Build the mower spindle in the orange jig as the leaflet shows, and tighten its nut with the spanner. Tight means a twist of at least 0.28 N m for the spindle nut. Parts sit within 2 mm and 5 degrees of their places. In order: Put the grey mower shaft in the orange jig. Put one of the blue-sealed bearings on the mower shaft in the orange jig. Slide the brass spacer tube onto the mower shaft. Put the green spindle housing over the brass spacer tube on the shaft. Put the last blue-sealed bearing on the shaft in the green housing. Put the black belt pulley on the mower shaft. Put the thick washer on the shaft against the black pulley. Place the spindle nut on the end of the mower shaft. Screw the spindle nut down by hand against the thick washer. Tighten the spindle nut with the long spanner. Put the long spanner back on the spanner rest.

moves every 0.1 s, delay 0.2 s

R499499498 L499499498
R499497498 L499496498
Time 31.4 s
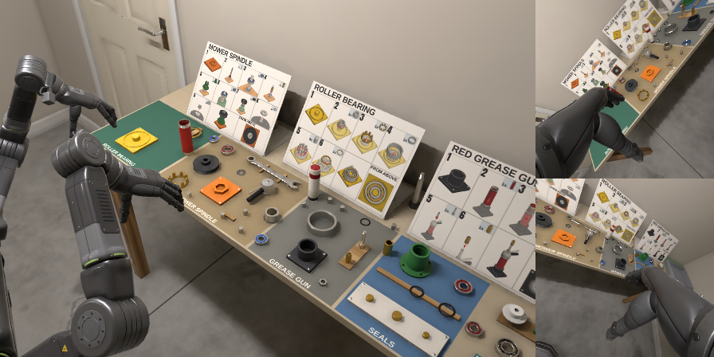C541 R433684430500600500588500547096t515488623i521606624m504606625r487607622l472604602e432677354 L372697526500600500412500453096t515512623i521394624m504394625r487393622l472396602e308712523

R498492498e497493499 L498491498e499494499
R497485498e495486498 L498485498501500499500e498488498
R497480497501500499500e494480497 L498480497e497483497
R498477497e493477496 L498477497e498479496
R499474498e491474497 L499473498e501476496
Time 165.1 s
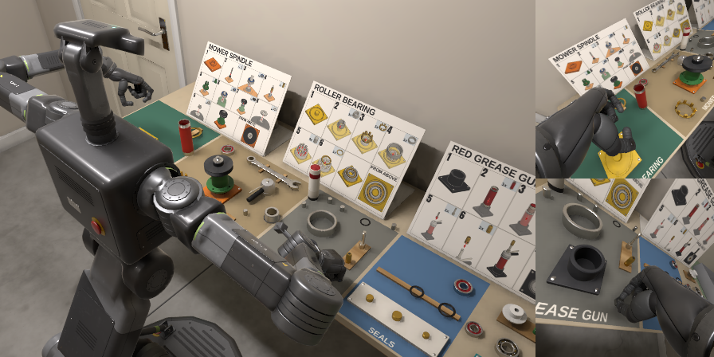C541 R534762442500600500585501552000t516537623i517555624m506544569r490540561l479539555e514674361 L389717590517594470412501453017t517476606i517430607m506457574r490459566l479461560e305664540

R501494503m500500497r500501497l500501498
R500488508500498500500m500500497
R499481515500496500500m500501497r500501498l500501498e505497503
R498476520500495500500r500501498e506496505
R495473527500493500500e510497510
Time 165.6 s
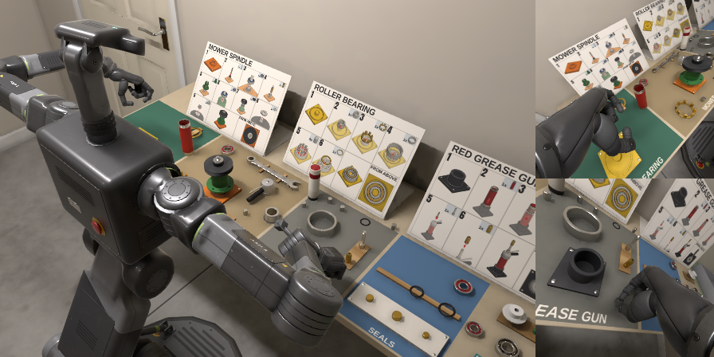C541 R534760444499600499585501553000t515537623i517555624m506544565r490542558l478541553e513674361 L389717589517594470412501453017t517476606i517430607m506457574r490459566l479461560e305664540

R492471535500490500500l500500499
R488473541500488500500r499501499
R485476544500486501500e523495533
R481481546500485501500e524496537 Le499503500
R477484547500484500500
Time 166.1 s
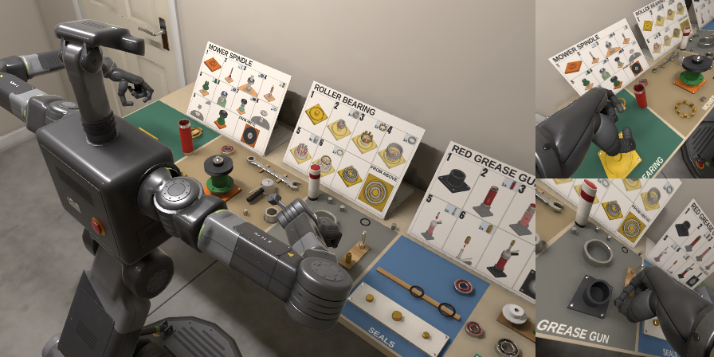C541 R529745461500600499574501567000t515537623i517555624m506545563r490543556l478542551e523671372 L389717589517594470412501453017t517476606i517430607m506457574r490459566l479461560e305664540

R472486546500483500500
R469487545500482500500
R466487543500482500500
R464487540500482500500e513490549
R462486538501482501500e508488548
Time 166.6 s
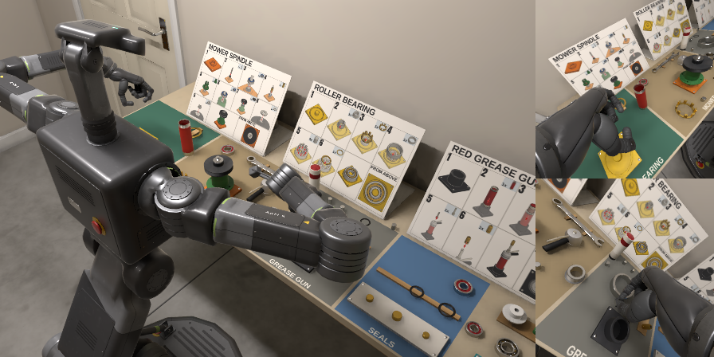C541 R517737483500600499553501585000t515537623i517555624m506545563r489543556l478542551e532669391 L389717590517594470412500453017t517476606i517430607m506457574r490459566l479461560e305665540

R461487536501482501500e505489547
R460487536501482500500e501490551
R459486535500482500500 Le501499501
R459486534500482500500
R459486535501482501500
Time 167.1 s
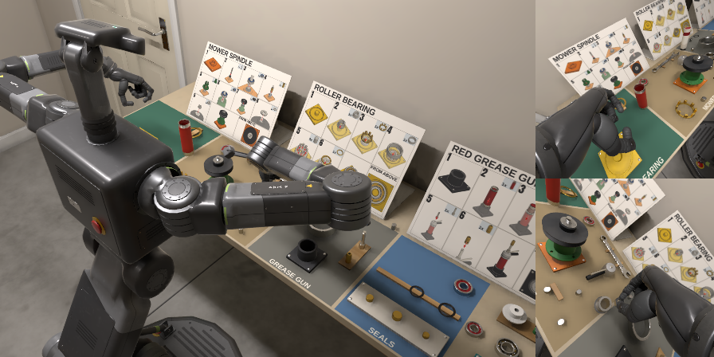C541 R494730506500600499519501598000t515537623i517555624m506545563r489543556l478542551e536662424 L389717590517594470412500453017t517476606i517430607m506457574r490459566l479461560e305665540

R459488535501482501500
R459488534501482501500
R462491531500483500500
R466495529500485500500
R471498524501487501500
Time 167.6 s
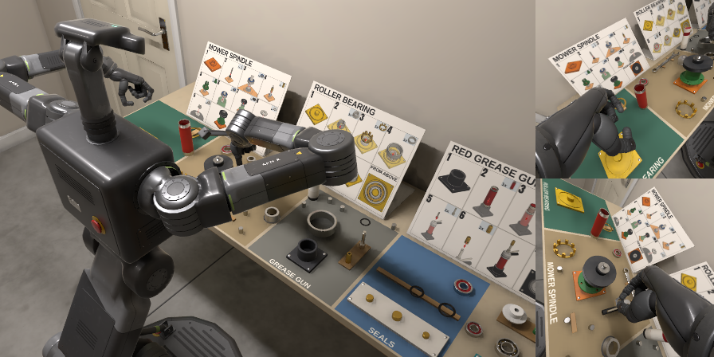C541 R472724525500600499486502599000t515537623i517555624m506545563r489543556l478542551e529657449 L389717590517594470412500453017t517476606i517430607m506457574r490459566l479461560e305664540

R477501518501490501500
R485502512501493500500
R491503508501495500500
R496503503
R499502500
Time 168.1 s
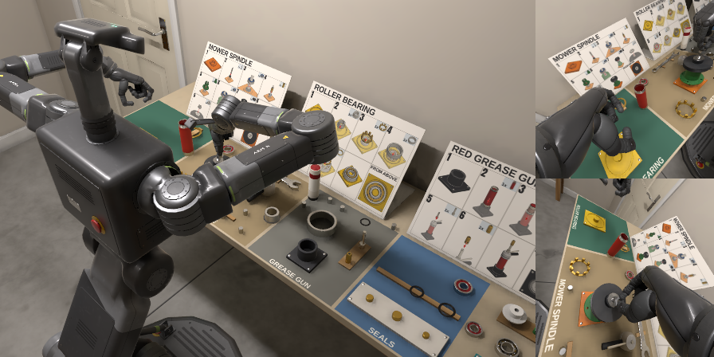C541 R459724536501600499467501594000t515537623i517555624m506545563r489543556l478542551e523658461 L389717590517594470412500453017t517476606i517430607m506457574r490459566l479461560e305664540

hold
hold
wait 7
R500499498
hold
hold
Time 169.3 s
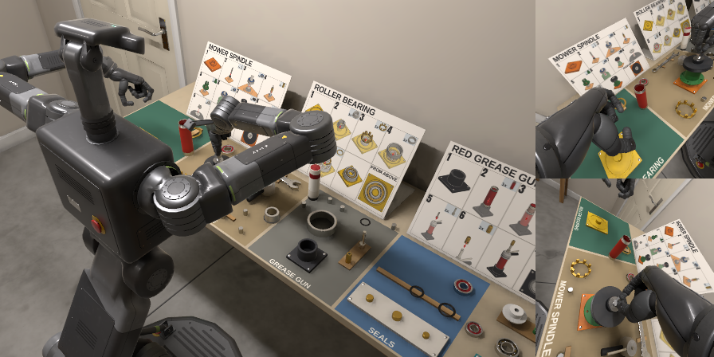C541 R458725536500600499466501594000t515537623i517555624m506545563r489543556l478542551e523659461 L389717590517594470412500453017t517476606i517430607m506457574r490459566l479461560e305664540

R501498499
hold
hold
R501500499499500501500
R501499499499500502500
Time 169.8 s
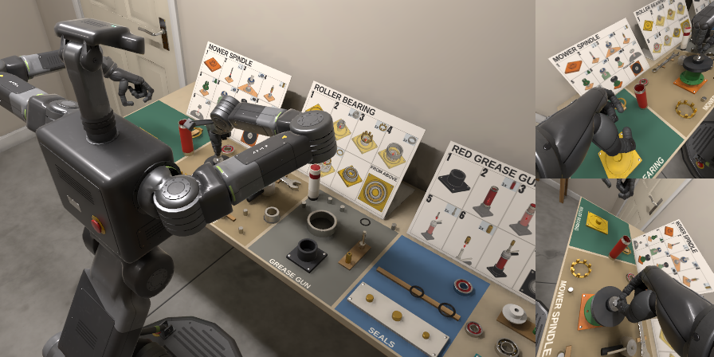C541 R458725536500600499466501594000t515537623i517555624m506545563r489543556l478542551e523659461 L389717590517594470412500453017t517476606i517430607m506457574r490459566l479461560e305664540

R501499500499500504500
R502499500499500505500
R502499500498500506500
R503499500498500506500e502502497
R502499500498500506500
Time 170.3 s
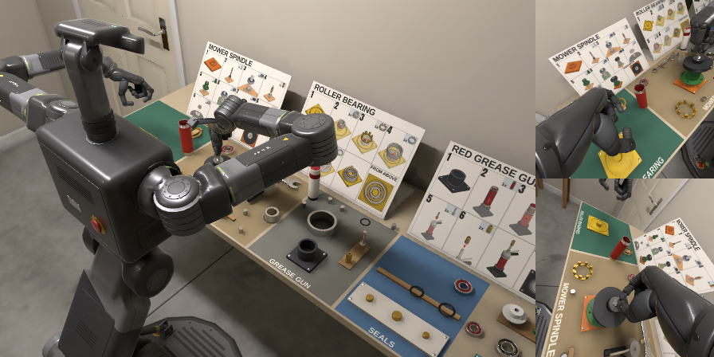C541 R458725536494600497466501594000t515537623i517555624m506545563r489543556l478542551e524660460 L389717590517594470412500453017t517476606i517430607m506457574r490459566l479461560e305664540

R502499500498500506500
R502499500499500504500
R502502499499500503500
R501503499
R500503499
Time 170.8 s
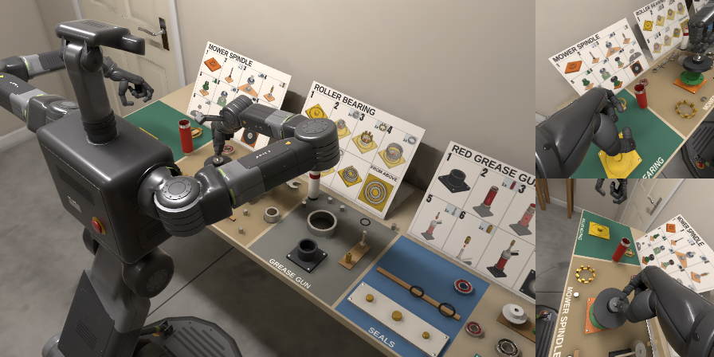C541 R459725536485599494466501594000t515537623i517555624m506545563r489543556l478542551e526662458 L389717590517594470412500453017t517476606i517430607m506457574r490459566l479461560e305665540

R500502499
hold
R501501499
R501500499
hold
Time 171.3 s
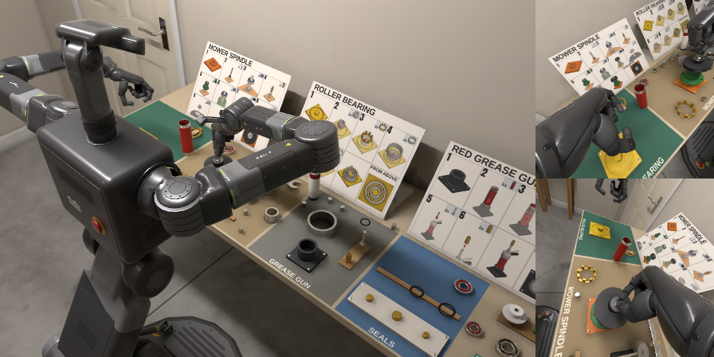C541 R459726536484599493466501594000t515537623i517555624m506545563r489543556l478542551e526663458 L389717590517594470412500453017t517476606i517430607m506457574r490459566l479461560e305665540

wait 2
Rt501500500i500501500m500499503r500499502l500499501
Rt500492501i499510501m500499504r501498506l501498506
Rt500488501i498514501m500499506l501498505
Rl501499504
Rr500500502l500500502
Rm500500502r500500502
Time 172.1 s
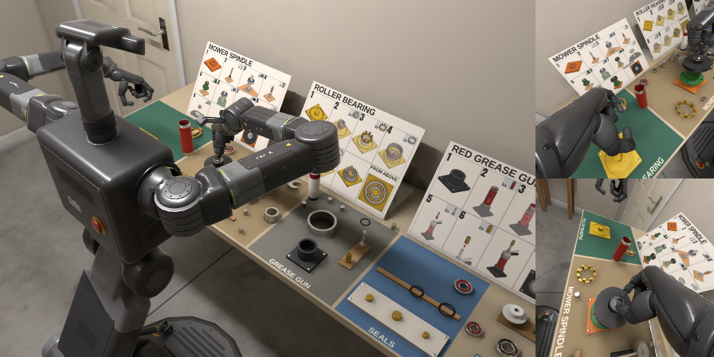C541 R459726536484599493466501594007t515531624i516562625m506544567r490541561l478540555e526663458 L389717590517594470412500453017t517476606i517430607m506457574r490459566l479461560e305665540

Rm500500502l500500502
Rm500500502r500500502
Rm500500502r500500502l500500502
R500498499m500500502
R500498498501499498500m500500502r500499501l501500501
R500498498502498497500m500500502r500499501
R499499498502497495500
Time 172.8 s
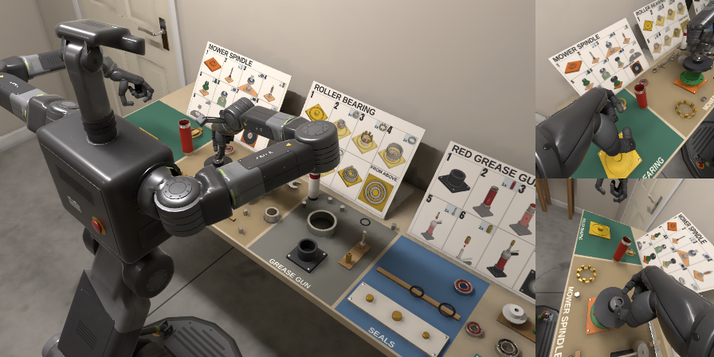C541 R459726536485599493466501594016t515525624i515569625m507543573r490541565l478540559e526663458 L389717590517594470412500453017t517476606i517430607m506457574r490459566l479461560e305665540

R499499498503497494500
R499499498503496494500
R499499497503496494500
R499500498503497495500
R499501498502498496500
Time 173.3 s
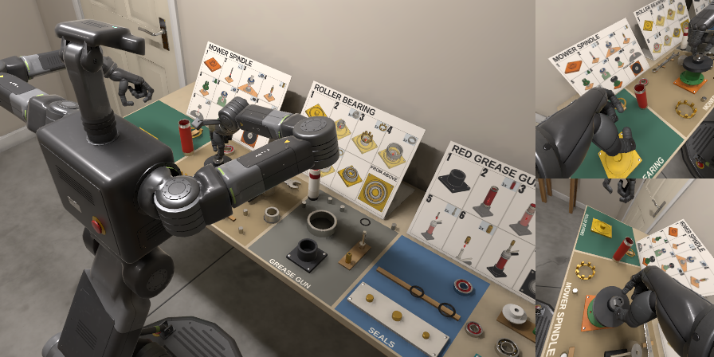C541 R459726536493600497461500592016t515525624i515569625m507543574r490540566l479539560e525661459 L389717590517594470412500453017t517476606i517430607m506457574r490459566l479461560e305665540

R500503498501499497500
R501505499
R501505499
R501503499t500503500i500496500
R500501499500499500500t500504500i500495500
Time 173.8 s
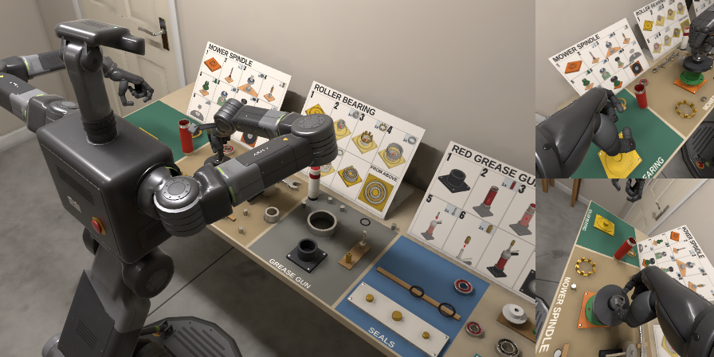C541 R458728536500600500458500591016t515525624i515569625m507543574r491540566l479539560e524661460 L389717590517594470412500453017t517476606i517430607m506457574r490459566l479461560e305665540

Ri500495500
Rt500503500i500495500
Rt500503500i501495500
Rt500503500i501495500
R501499499t500503501i500499500
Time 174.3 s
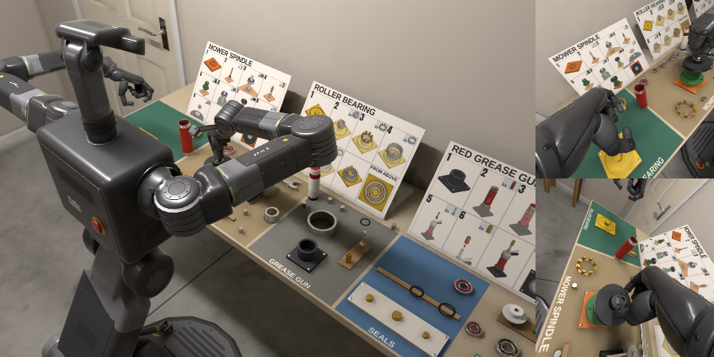C541 R458729536500600500457500590009t515529624i515563626m507543574r491540566l479539560e524661460 L389717590517594470412500453017t517476606i517430607m506457574r490459566l479461560e305665540

Rt500499500i500497499
Rt500504499i501493498m500500499r500500499
Rt501508497i502489496m500500497r500500497l500500497
Rt501511497i502487496
R501499499501504500500m500500497r500500497
R501499499501511500500m500500497r500500497l501500498
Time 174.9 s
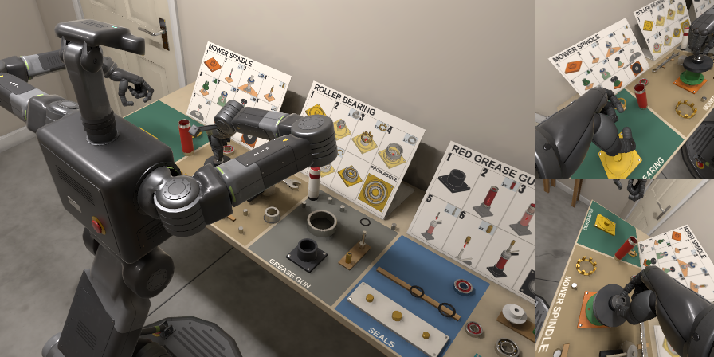C541 R458729536500600500457500590006t515531624i516560625m507543572r491540564l479540557e524661460 L389717590517594470412500453017t517476606i517430607m506457574r490459566l479461560e305665540

R500499498500520500500t501511497m500500497l501501498
R500499498499529500500m500500497r500500497l500501498
R500499499500537500500m500500497r499500497l500500498
R500499499501539500500
R500499499500540500500i502489497m500500497r500501498l500500498
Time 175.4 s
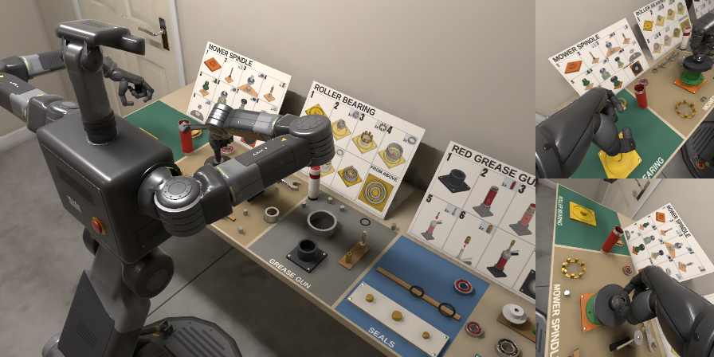C541 R458729536500600500497500600006t514531624i516560625m507544568r491540560l479540554e522663464 L389717590517594470412500453017t517476606i517430607m506457574r490459566l479461560e305665540

R501499499500540500500
R501499499500540500500m500500497r500501498l500501498
R501499498500539500500
R500499498499539499500
R500499499499539499500m500501499r500502499l500501499
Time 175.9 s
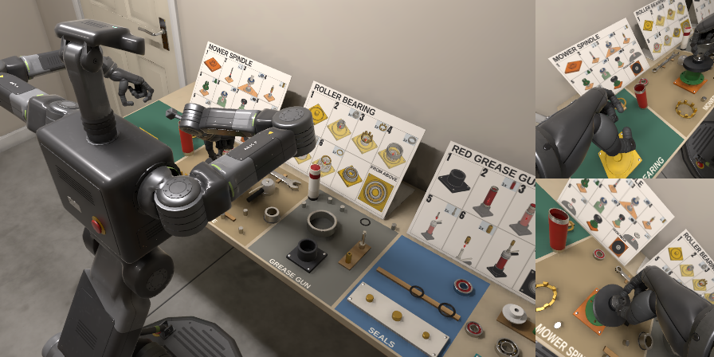C541 R459729536499600501564500577006t514531624i516560626m507544564r490541557l478541552e511665477 L389717590517594470412500453017t517476606i517430607m506457574r490459566l479461560e305665540

R500499499500539500500e472516522
R500499498500539500500
R500499498500539500500
R500499499500539500500e475497515
R500500499500539500500t503511497r499501500e475485514
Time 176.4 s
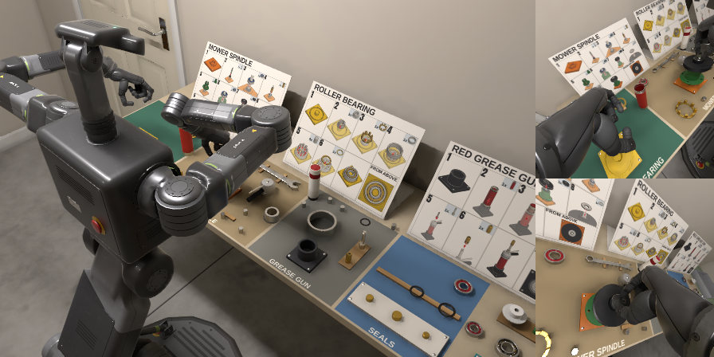C541 R459729535500600500597500522006t514531624i516560626m507545563r490543556l478542551e500671486 L389717590517594470412500453017t517476606i517430607m506457574r490459566l479461560e305665540

R501499499500539500500e477483512
R501499498500540500500e479488510
R500499498500539500500e480491509
R500499499500539500500e483493507
R501500499500539501500e487498506
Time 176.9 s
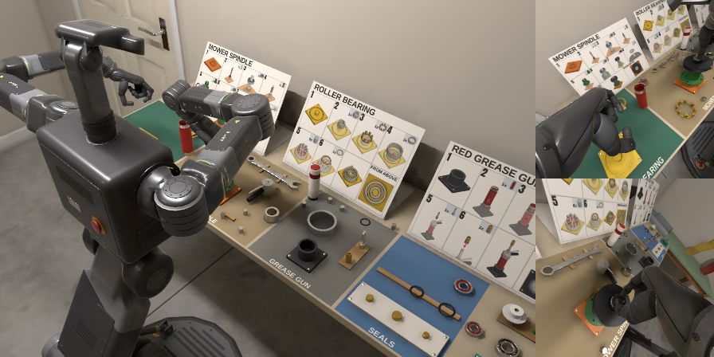C541 R458729535500600500588500452006t516531624i516560626m507545563r490543556l478542551e489667492 L389717590517594470412501453017t517476606i517430607m506457574r490459566l479461560e305665540

R501499499500536501500
R500499499500529500500
R500499498500519500500t501507498i500494498
R500499499t500501500i500499500e497498501
Rt500499500i500501500
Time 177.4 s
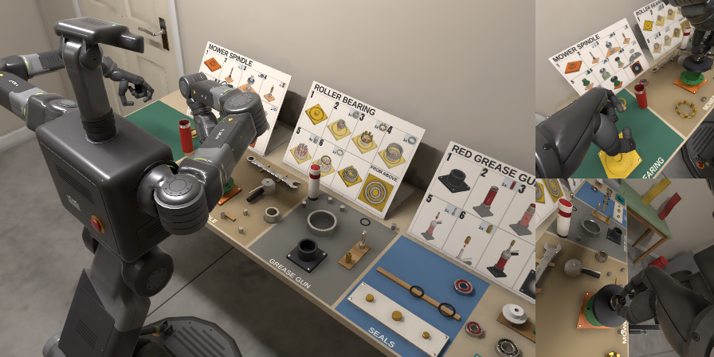C541 R458729535500600500543499410006t516531624i516560626m507545563r490543556l478542551e484666494 L389717590517594470412500453017t517476606i517430607m506457574r490459566l479461560e305664540

R500499499500499500500t500498500i500501500
R500499499500494500500t500498500i500502500
R501499499500485500500t500497500i500502500
R501499499500473500500t500497500i500506499m500499503r500498502l500499502e499496500
R501499499500459500500t500498500i499505499m500499507r500499503l500499503e504500498
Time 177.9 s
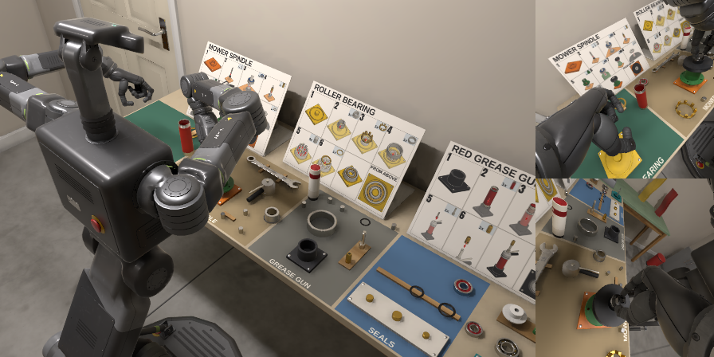C541 R458729536500600500549500413011t515528624i516563626m507545563r490543556l478542551e484665494 L389717590517594470412500453017t517476606i517430607m506457574r490459566l479461560e305664540

R500499498500450500500i499503500m500498507r500498507l501498506e511500495
R500499498500447500500m499500506r500500505l501499504e515500493
R501500499500446500500m499500502r500499503l500500503e521503490
R500499499500446500500m500500502r500500502l500500502e525502487
R500500499500447500500m500500502r500500502e529507484
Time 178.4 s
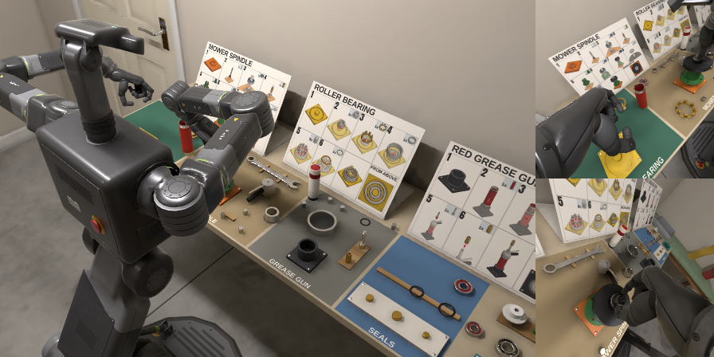C541 R458729536500600500598500481014t515526624i515568626m506543571r490541562l478540556e491665491 L389717590517594470412501453017t517476606i517430607m506457574r490459566l479461560e305664540

R501499499501447500500r500500502e534510479
R501500499501447500500m500500502r500500502l501500501
R501498499500447500500m500501502e534491472
R501499499500447500500r500499501
R501499499500446501500r500499501l500499501
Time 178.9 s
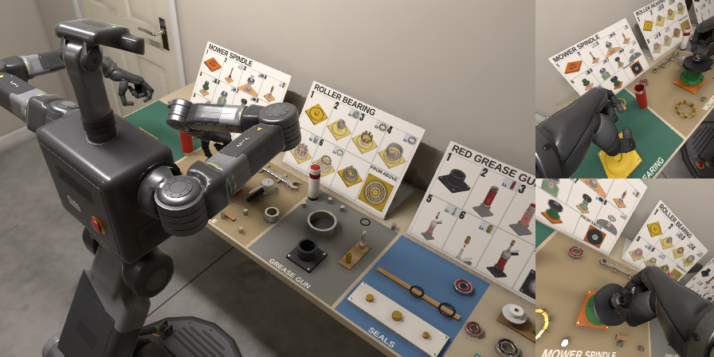C541 R458729535500600500570500571014t515526624i515568626m506543573r490541565l479540559e509666479 L389717590517594470412501453017t517476606i517430607m506457574r490459566l479461560e305664540

R501500499500447501500
R501499500500449501500
R501500500500453501500t500503500i500495499
R502499500501462501500t500505500i500493499
R502499500501473501500i500494500
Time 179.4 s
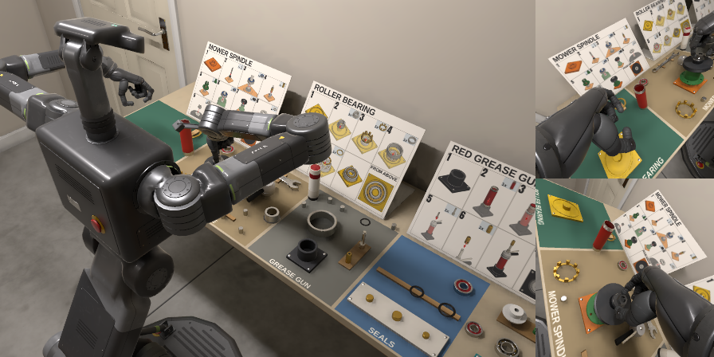C541 R458729535501600500483501598014t515527624i515567626m506544574r490540566l478539559e523662462 L389717590517594470412500453017t517476606i517430607m506457574r490459566l479461560e305664540

R501499500500486501500t500504500i500501500
R501499500500495501500t500504500i500501500
Rt500504500
R501499499500500500500t500502499i500495499
Rt500505498i501491498m500500498r500500498l501500499
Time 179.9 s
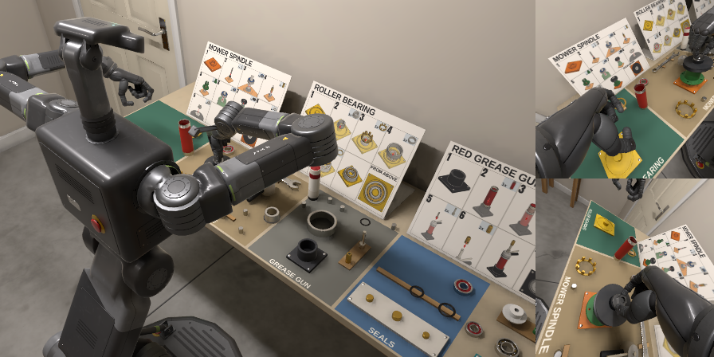C541 R458729535500600501458499591007t515532625i515564626m506544574r490540566l478539559e524660460 L389717590517594470412500453017t517476606i517430607m506457574r490459566l479461560e305664540

Rt501509497i502487497m500500497r500500497l501500497
R501500499500502500500t501510497m500500497
R501500499500512500500t501511497m500500497r500500497l501500497
R500500498500524500500m500500497r500500497l501501497e497510507
R499500498500538500500m500500497e494522513
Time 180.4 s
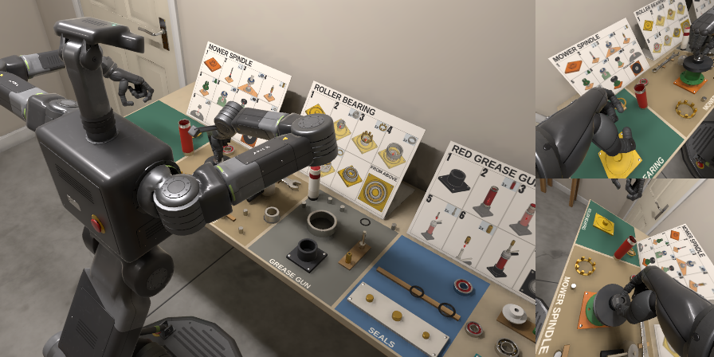C541 R458729536500600500464500593005t515532624i516562626m507544571r490540563l479539557e524661460 L389717590517594470412500453017t517476606i517430607m506457574r490459566l479461560e305664540

R500500499500549500500m500500497r500500497l500500498
R500499500500553500500m500500497r500501497l500500498
R500500500500554500500
R500500499500555499500m500500497r500501498l500501498e462502540
R500499499499555499500 L501499499
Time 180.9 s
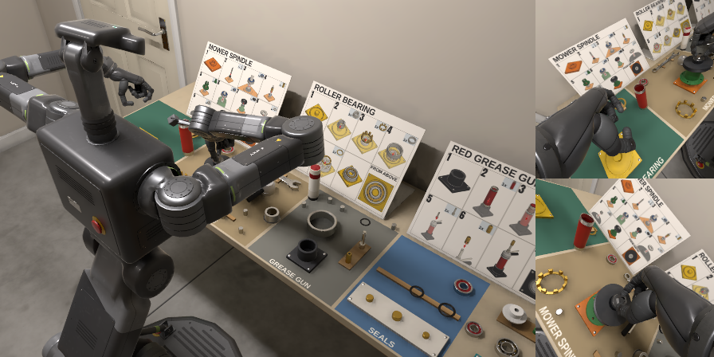C541 R458729536499600501537500593005t515533624i516562626m507544567r490540559l479540553e518667469 L389717590517594470412500453017t517476606i517430607m506457574r490459566l479461560e305664540

R500499499499554499500
R500500499499554500500m500501498r500501499l500501499
R500500499499554500500e463504524
R500500499499554500500e464486521
R500499499499554499500t503511497r499501499e468479516
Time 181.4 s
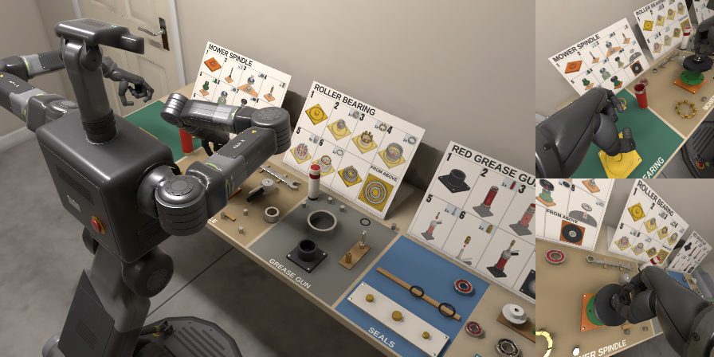C541 R458729536500600501598500519006t515533624i516562626m507545564r490541557l478541551e500672486 L389717590517594470412500453017t517476606i517430607m506457574r490459566l479461560e305664540

R500499499499554500500e470484514
R500499499500554500500e477491510 Le500499500
R501499499500552500500e483498507
R501499499500542500500
R501499499500529500500t501507498i501492498e495504502
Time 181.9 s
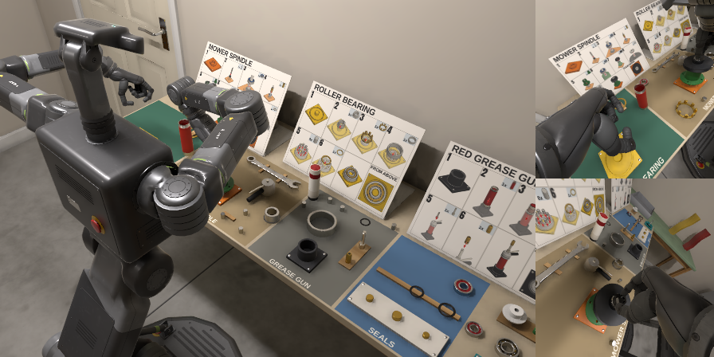C541 R458729536501600500563499423006t516533624i516562626m507545563r490542556l478541551e484665494 L389717590517594470412500453017t517476606i517430607m506457574r490459566l479461560e305664540

R500500499501514501500t500502499i500498499
R500500498t500499500i500501500
Rt500499500i500501500
R500499498500496500500t500498500i500502500
R501499499500487500500t500498500i500502500
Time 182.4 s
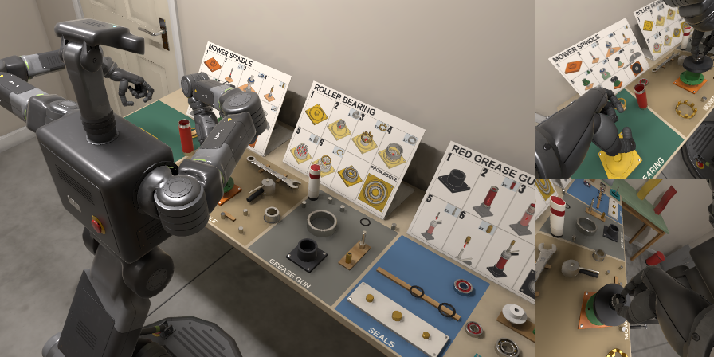C541 R458729536500600500541500409008t516531624i516563626m507545563r490542556l478541551e484666494 L389717590517594470412500453017t517476606i517430607m506457574r490459566l479461560e305664540

R501499499500475500500t500496500i500504500e499497500
R501499499500462500500m500500502r500499502l500499501e504499498 Le500500500
R501499498500452500500m500499507r501497503l501497503e509499496
R501499498500447500500m500498507r500499506l501498505e515498493
R501500499500446500500m500499508r500499504e519501491
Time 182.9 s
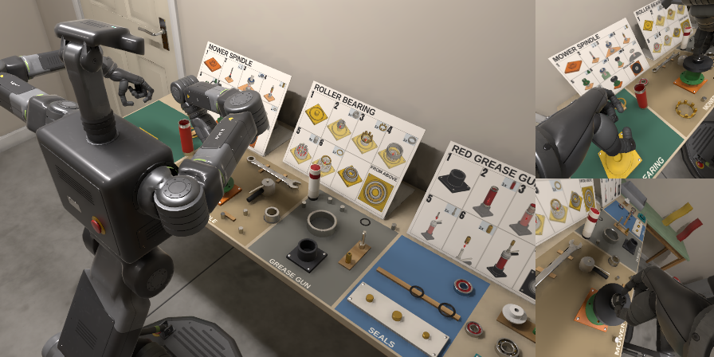C541 R458729536500600500575500434014t515527624i516567626m507545564r490542557l478541552e485665494 L389717590517594470412500453017t517476606i517430607m506457574r490459566l479461560e305664540

R500499499500446500500r500500503e524504488
R500499499500447500500i499499499m499500502r500500502l500501503e528510485
R500500499500446500500m499500502r500500502e533515480
R501500499500447501500r500500502l500500503e534508476
R501498499501447501500r500500502e535500472
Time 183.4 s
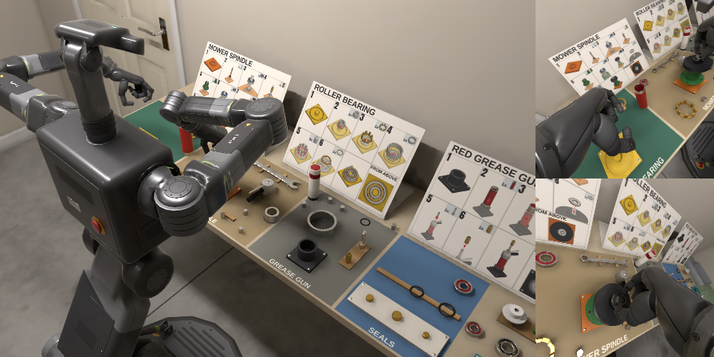C541 R458729536500600500596500527013t515527624i515567625m506543573r490540563l479539557e497667488 L389717590517594470412501453017t517476606i517430607m506457574r490459566l479461560e305664540

R501500499501447500500r500500502e536500468
R501500499500446500500
R501499500500446500500
R501500499500449501500
R501499499500452501500t500501500
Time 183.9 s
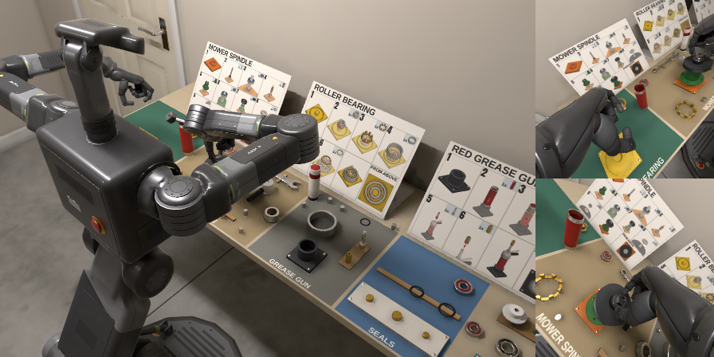C541 R458729536501600499521500598013t515527624i515567625m506543574r490540566l479539559e519667468 L389717590517594470412501453017t517476606i517430607m506457574r490459566l479461560e305664540

R502499500500460501500t500504500i500497500
R501499500500470501500
R501499501500483502500t499504500i500497500
R501499500500493501500t499503500i500496500
Rt499499500
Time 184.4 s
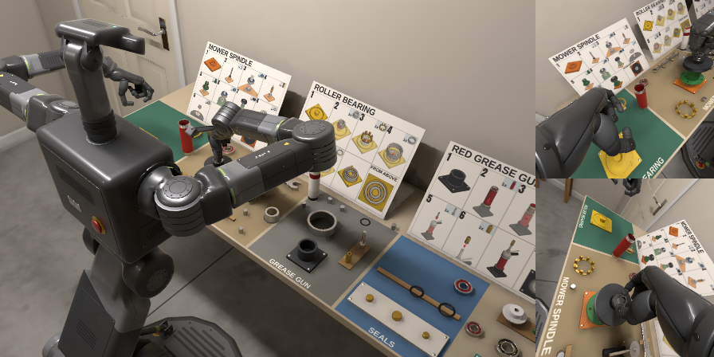C541 R458729536500600500458500591009t515530624i515565625m506543574r490540566l479539559e524665460 L389717590517594470412500453017t517476606i517430607m506457574r490459566l479461560e305664540

Ri500496500
Rt500501500i500499500
Rt501506499i501496499m500500499r500500499l500500499
R501500499500501500500t501511497i501492497m500500497r500500497l501500497
R501500499500510500500t501512497i501490497
R501500499500521500500i501490497m500500497r500500497
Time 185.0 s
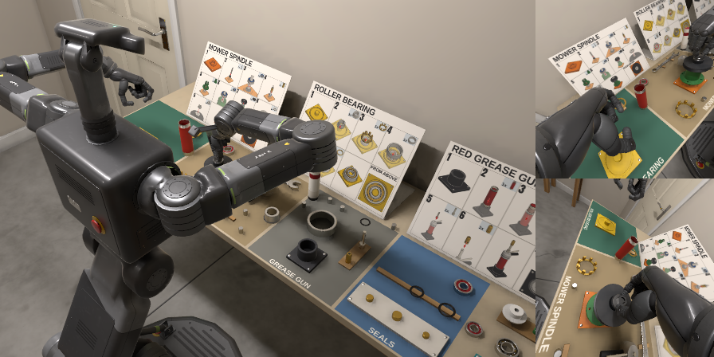C541 R458729536500600500457500590007t515531624i516562625m506543574r490540565l478539559e525665460 L389717590517594470412500453017t517476606i517430607m506457574r490459566l479461560e305664540

R500499499500534500500m500500497r500500497l501500498e493512512
R500499500500545500500m500500497l501500498
R501500500501552500500m500500497r500500497l500500498
R501499500501554499500m500500497r500500497l500500498
R501499500500554499500
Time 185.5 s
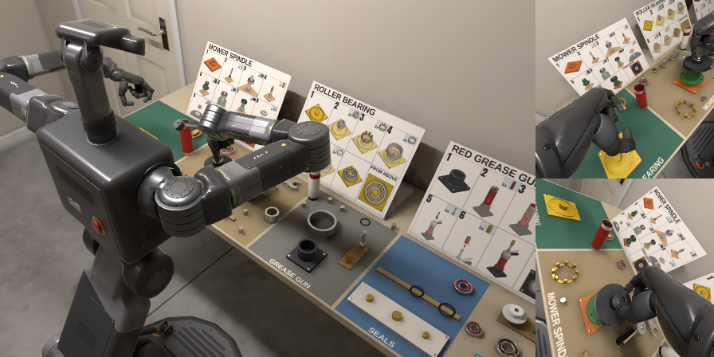C541 R458729536499600499512501599005t515532624i515562625m506544569r490540561l479539555e522668465 L389717590517594470412500453017t517476606i517430607m506457574r490459566l479461560e305664540

R501499499499554500500m500500497r500501498l500501498
R501500499499555500500e460507534
R501500499499555499500m500500497r500501498l500501498
R501499499499554499500e463503525
R501500498500554499500e466488521
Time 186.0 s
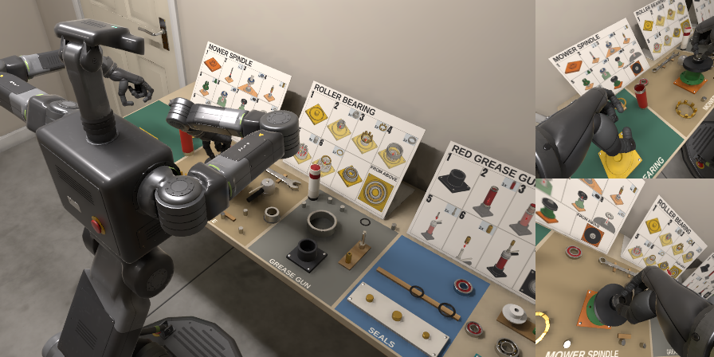C541 R458729536499600500590501544005t514532624i515561625m506544565r490541558l479540552e505672482 L389717590517594470412501453017t517476606i517430607m506457574r490459566l479461560e305664540

R501499498500554499500t502511497m500501499r499502499l500501499e469478517
R501499498500554500500e470481515
R501499499500554500500e476488510
R501499499500553500500e481496508
R501499498500545501500e489503506
